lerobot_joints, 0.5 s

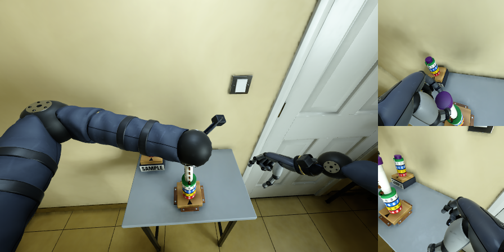R joints 16 90 -39 120 100 -27 14, 423 -285 185, -10 49 -87, 98 22 1, 51, tips 15 2 124, 15 92 125, 6 44 75, -10 40 66, -21 39 59. L joints 95 12 -94 119 60 -107 149, 448 -19 277, 17 -25 -95, -77 -64 3, 22, tips 16 -21 124, 15 -70 125, 6 -45 63, -10 -42 56, -22 -42 51. Torso joints 740. Base. Camera 135 -5 681, 76 -4 -64, -6 -100 0
{"right_j1.pos": 16.2, "right_j2.pos": 90.1, "right_j3.pos": -38.7, "right_j4.pos": 120.4, "right_j5.pos": 100.2, "right_j6.pos": -26.7, "right_j7.pos": 14.3, "right_grip.pos": 53, "right_thumb_x.pos": 14.6, "right_thumb_y.pos": 1.9, "right_thumb_z.pos": 124.2, "right_index_x.pos": 14.7, "right_index_y.pos": 92.1, "right_index_z.pos": 125.5, "right_middle_x.pos": 6.4, "right_middle_y.pos": 43.6, "right_middle_z.pos": 74.5, "right_ring_x.pos": -9.7, "right_ring_y.pos": 40.2, "right_ring_z.pos": 65.7, "right_little_x.pos": -21.3, "right_little_y.pos": 38.9, "right_little_z.pos": 59.4, "left_j1.pos": 94.7, "left_j2.pos": 12.3, "left_j3.pos": -93.7, "left_j4.pos": 119.3, "left_j5.pos": 60.0, "left_j6.pos": -106.6, "left_j7.pos": 148.9, "left_grip.pos": 22, "left_thumb_x.pos": 15.8, "left_thumb_y.pos": -21.0, "left_thumb_z.pos": 124.3, "left_index_x.pos": 15.3, "left_index_y.pos": -70.4, "left_index_z.pos": 125.3, "left_middle_x.pos": 6.3, "left_middle_y.pos": -44.8, "left_middle_z.pos": 62.6, "left_ring_x.pos": -10.1, "left_ring_y.pos": -42.3, "left_ring_z.pos": 56.1, "left_little_x.pos": -21.8, "left_little_y.pos": -41.8, "left_little_z.pos": 51.0, "t1.pos": 739.7, "forward.pos": 0.0, "left.pos": 0.0, "turn_left.pos": 0.0}

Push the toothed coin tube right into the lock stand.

{"right_j1.pos": 16.2, "right_j2.pos": 90.2, "right_j3.pos": -38.7, "right_j4.pos": 120.5, "right_j5.pos": 100.3, "right_j6.pos": -26.7, "right_j7.pos": 14.4, "right_grip.pos": 53, "right_thumb_x.pos": 14.7, "right_thumb_y.pos": 1.9, "right_thumb_z.pos": 124.1, "right_index_x.pos": 14.9, "right_index_y.pos": 92.4, "right_index_z.pos": 124.9, "right_middle_x.pos": 6.4, "right_middle_y.pos": 43.6, "right_middle_z.pos": 74.6, "right_ring_x.pos": -9.7, "right_ring_y.pos": 40.2, "right_ring_z.pos": 65.8, "right_little_x.pos": -21.1, "right_little_y.pos": 38.9, "right_little_z.pos": 59.5, "left_j1.pos": 94.3, "left_j2.pos": 11.4, "left_j3.pos": -95.1, "left_j4.pos": 121.0, "left_j5.pos": 57.7, "left_j6.pos": -107.9, "left_j7.pos": 151.6, "left_grip.pos": 7, "left_thumb_x.pos": 17.0, "left_thumb_y.pos": -41.0, "left_thumb_z.pos": 119.0, "left_index_x.pos": 17.9, "left_index_y.pos": -51.8, "left_index_z.pos": 120.4, "left_middle_x.pos": 6.3, "left_middle_y.pos": -44.8, "left_middle_z.pos": 62.6, "left_ring_x.pos": -10.5, "left_ring_y.pos": -41.8, "left_ring_z.pos": 56.6, "left_little_x.pos": -21.3, "left_little_y.pos": -41.4, "left_little_z.pos": 51.3, "t1.pos": 739.5, "forward.pos": -0.1, "left.pos": 0.0, "turn_left.pos": 0.0}
